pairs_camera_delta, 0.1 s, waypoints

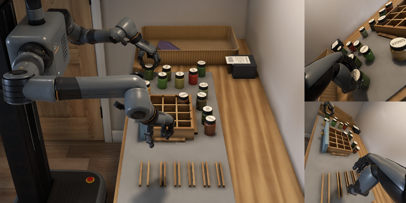R 20 123 1367, 2 84 54, 67 -41 61, 49, tips 17 14 124, 27 79 125, 6 79 125, -13 40 67. L -17 -172 2005, 2 84 54, -99 -5 11, 32, tips 16 -22 123, 26 -70 124, 6 -71 124, -13 -41 64. Camera 1034, -2 -84 -55

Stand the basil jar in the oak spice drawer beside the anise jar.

R: position x=-1 y=+0 z=+0 rotation rx=+0.5 ry=-0.7 rz=+0.1 grip=+1 thumb thumb_x=+0 thumb_y=-1 thumb_z=+0 index index_x=+0 index_y=+0 index_z=+0 middle middle_x=+0 middle_y=+0 middle_z=+0 ring ring_x=+0 ring_y=+0 ring_z=-1 | L: position x=+0 y=-15 z=-11 rotation rx=+0.0 ry=+0.0 rz=+0.0 grip=-15 thumb thumb_x=+5 thumb_y=-39 thumb_z=-15 index index_x=-2 index_y=+21 index_z=-6 middle middle_x=+0 middle_y=+20 middle_z=-8 ring ring_x=+0 ring_y=+0 ring_z=-2
